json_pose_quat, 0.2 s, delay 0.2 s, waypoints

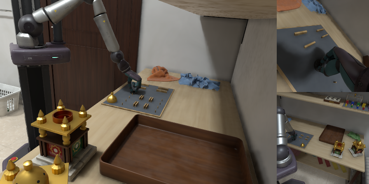R 292 514 29, 0 0 -100, 50 87 0, 4, tips 15 32 124, 16 60 126, 6 43 75, -10 40 67, -21 39 60. Camera 1263 -113 472, -77 52 -37, 53 84 8
{"arm": {"position": [0.292, 0.514, 0.029], "rotation": [0.000, -0.257, -0.966, 0.001], "gripper": 0.004, "thumb": [0.015, 0.032, 0.124], "index": [0.016, 0.060, 0.126], "middle": [0.006, 0.043, 0.075], "ring": [-0.010, 0.040, 0.067], "little": [-0.021, 0.039, 0.060]}}

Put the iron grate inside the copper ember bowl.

{"arm": {"rotation": [0.000, -0.262, -0.965, 0.001], "gripper": 0.000, "thumb": [0.015, 0.039, 0.123], "index": [0.017, 0.051, 0.124], "middle": [0.006, 0.043, 0.073], "ring": [-0.010, 0.040, 0.065], "little": [-0.021, 0.040, 0.059]}}
